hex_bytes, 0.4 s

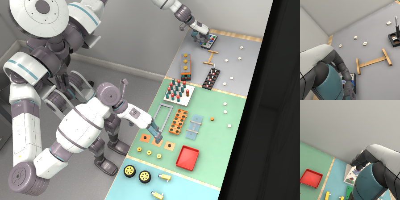R -180 1149 641, 0 100 0, 84 0 -54, 119, tips 21 -14 152, 30 130 154, 6 130 155. L 136 1489 1467, -2 100 0, -99 -1 14, 0, tips 24 -47 134, 27 -68 136, 9 -55 83. Base. Camera 1558, -11 82 57, 99 14 0

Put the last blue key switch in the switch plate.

8008008008008008000008008008008008008008008008006B762585180E7F3A73FFF7F77F380080080D8008007F37C9800800800
